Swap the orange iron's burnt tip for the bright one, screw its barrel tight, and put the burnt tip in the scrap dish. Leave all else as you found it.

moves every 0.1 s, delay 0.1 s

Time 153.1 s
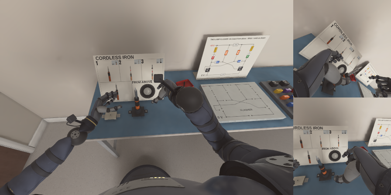C552 R512599339450584521534497594048t515504624i515590625m506544574r490540566l478539560e581617285 L464609338591500541541500409070t515496625i521411626m505411625r487410621l473408608e387606230 E492553

hold
hold
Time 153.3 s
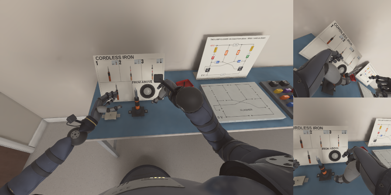C552 R512599339450584521534497594048t515504624i515590625m506544574r490540566l478539560e581617285 L464609338591500541541500409070t515496625i521411626m505411625r487410621l473408608e387606230 E492553

done
